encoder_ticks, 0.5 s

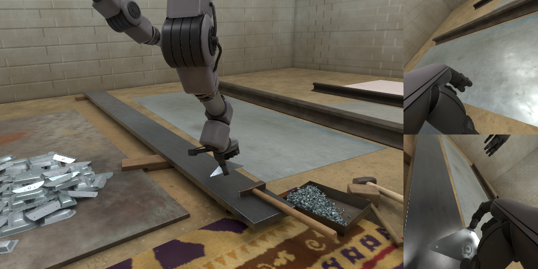R joints -29 1 83 100 1 -113, 252 -219 117, 30 -16 -94, 94 19 27, 32, tips 14 14 110, 24 78 111, 5 45 64, -12 43 56, -28 40 51. L joints 39 -18 31 149 37 -153, 621 -45 274, 0 0 -100, -100 0 0, 96, tips 15 12 123, 26 -105 124, 5 -106 125, -16 -106 122, -40 -102 103. Torso joints 24. Base. Camera -692 -436 549, 91 29 -31, 29 -96 -4
1718,2062,2995,3185,2054,761,32,14,14,110,24,78,111,5,45,64,-12,43,56,-28,40,51,2491,1840,2397,3738,2469,304,96,15,12,123,26,-105,124,5,-106,125,-16,-106,122,-40,-102,103,24,0,0,2048

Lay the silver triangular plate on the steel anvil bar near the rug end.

1752,2029,2990,3280,2221,815,17,16,24,108,23,69,108,5,45,64,-12,43,56,-28,40,51,2490,1840,2399,3739,2470,302,96,15,12,123,26,-105,124,5,-106,125,-16,-106,122,-40,-102,103,24,0,0,2048
